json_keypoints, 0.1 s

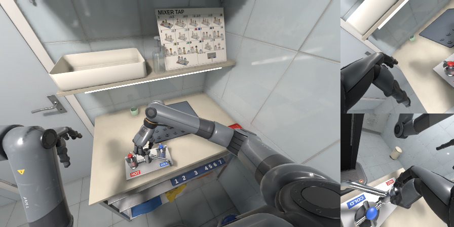R 473 7 137, 1 1 -100, -52 85 0, 27, tips 17 24 123, 25 66 125, 6 68 125, -13 42 57. L 467 267 272, 0 0 -100, -100 0 0, 96, tips 17 13 122, 29 -106 123, 6 -107 125, -18 -107 121. Base. Camera 129 -22 682, 71 -19 -68, -26 -96 0
{"right": {"points": [472.6, 6.0, 256.8, 485.4, -13.2, 136.7, 461.1, 26.6, 136.8], "thumb": [17.4, 23.9, 123.3], "index": [25.2, 65.9, 124.6], "middle": [5.6, 68.2, 124.5], "ring": [-13.5, 42.0, 56.9]}, "left": {"points": [467.2, 266.9, 392.4, 409.1, 266.7, 272.4, 525.1, 266.7, 272.4], "thumb": [16.9, 12.7, 122.0], "index": [29.1, -106.0, 123.5], "middle": [5.6, -106.9, 124.6], "ring": [-18.0, -107.0, 121.0]}, "base": [0.0, 0.0, 0.000]}

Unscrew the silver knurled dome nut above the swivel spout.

{"right": {"points": [475.1, 6.2, 256.6, 488.8, -2.4, 136.7, 461.9, 14.5, 136.6], "thumb": [17.6, 45.2, 117.2], "index": [24.2, 54.7, 121.2], "middle": [5.6, 54.3, 119.5], "ring": [-13.3, 41.4, 57.4]}, "left": {"points": [467.9, 267.0, 391.8, 409.7, 266.7, 271.9, 525.7, 266.7, 271.7]}}
